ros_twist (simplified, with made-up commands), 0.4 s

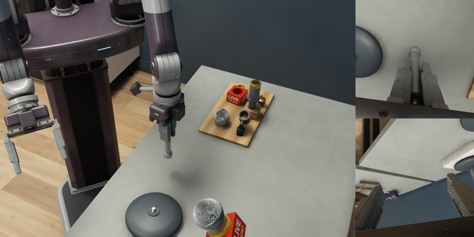R 510 -175 230, 72 3 -69, -5 100 0, 94. L 460 156 156, -1 0 -100, -58 81 0, 16. Base. Camera 1227 -125 921, -70 28 -66, 38 93 0

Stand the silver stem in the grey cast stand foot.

right_twist: {linear: {x: 0.002, y: -0.002, z: -0.001}, angular: {x: 0.00, y: 0.00, z: 0.00}}
right_gripper: {position: 0.094}
left_twist: {linear: {x: 0.002, y: -0.002, z: 0.000}, angular: {x: 0.00, y: 0.00, z: 0.00}}
left_gripper: {position: 0.010}
cmd_vel: {linear: {x: 0.182, y: -0.208}, angular: {z: 0.173}}
